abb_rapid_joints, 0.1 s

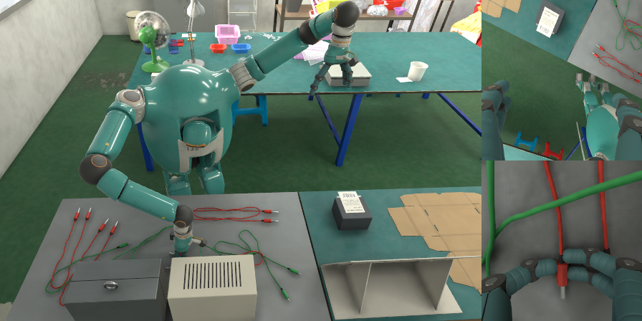R joints 88 54 -98 93 87 -65 94, 467 -215 -2, -4 -7 -100, 81 -58 1, 6, tips 0 -12 127, 12 9 128, -12 12 129. L joints 154 84 -112 79 -57 115 -66, 397 382 522, 0 0 -100, 0 -100 0, 126, tips 0 75 145, 12 -74 147, -12 -74 147. Torso joints 471. Base. Camera 1158 -351 1052, -67 35 -65, 45 89 2
T_ROB_R: MoveAbsJ [87.6,53.6,-98.2,92.8,87.3,-64.8,94.2], vmax, fine, tool0;
T_ROB_R: g_MoveTo 5.9;
T_ROB_R: Set_thumb [0.0,-12.4,127.3];
T_ROB_R: Set_index [11.5,8.8,128.5];
T_ROB_R: Set_middle [-11.5,12.3,129.2];
T_ROB_L: MoveAbsJ [154.4,84.0,-112.1,78.6,-57.1,115.3,-66.3], vmax, fine, tool0;
T_ROB_L: g_MoveTo 126.1;
T_ROB_L: Set_thumb [0.0,75.1,145.4];
T_ROB_L: Set_index [11.5,-74.1,146.5];
T_ROB_L: Set_middle [-11.5,-74.1,146.5];
Set_torso [471.2];
Set_base [0.0,0.0,0.0];

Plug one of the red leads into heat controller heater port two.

T_ROB_R: MoveAbsJ [87.9,53.9,-98.0,93.2,87.5,-65.2,94.2], vmax, fine, tool0;
T_ROB_R: g_MoveTo 0.0;
T_ROB_R: Set_thumb [0.0,9.7,110.8];
T_ROB_R: Set_index [11.5,-9.8,116.4];
T_ROB_R: Set_middle [-11.5,-7.8,116.9];
Set_base [0.2,-0.1,0.0];
